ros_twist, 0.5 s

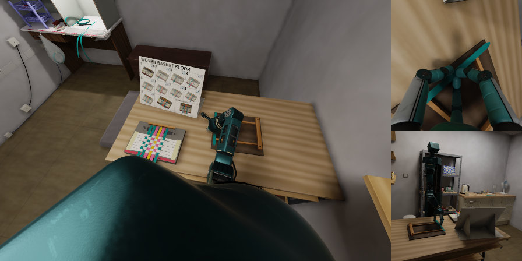R 507 300 39, 40 30 -87, 87 -43 25, 9, tips 0 -16 152, 6 3 148, -13 7 152. Base. Head 44 58. Camera 79 48 766, 38 37 -85, 70 -71 0

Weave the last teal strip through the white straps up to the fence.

twist: {linear: {x: -0.184, y: 0.004, z: 0.034}, angular: {x: 0.01, y: 0.00, z: -0.03}}
gripper: {position: 0.000}
thumb: {thumb_x: 0.000, thumb_y: 0.000, thumb_z: 0.000}
index: {index_x: 0.000, index_y: 0.000, index_z: 0.000}
middle: {middle_x: 0.000, middle_y: 0.000, middle_z: 0.000}
cmd_vel: {linear: {x: 0.000, y: 0.000}, angular: {z: 0.000}}
head: {pan: 0.00, tilt: 0.00}
